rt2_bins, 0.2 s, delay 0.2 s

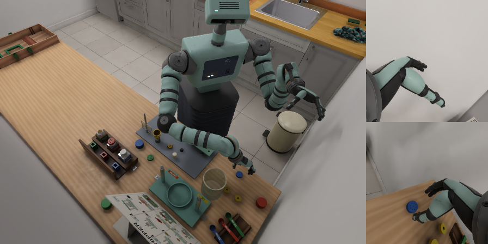R 563 -62 942, 0 0 -100, 57 82 0, 59, tips 13 4 104, 18 75 105, 3 75 105. L 589 60 1339, 68 -72 -13, -74 -67 -11, 81, tips 13 10 103, 18 -89 104, 3 -89 105. Base. Camera 930 -497 1896, -59 21 -78, 31 95 2

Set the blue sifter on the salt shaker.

0 128 129 126 128 128 129 69 128 128 128 128 128 128 128 128 128 128 128 128 128 128 128 0 128 128 128 128 128 128 128 128 128 128 128 128
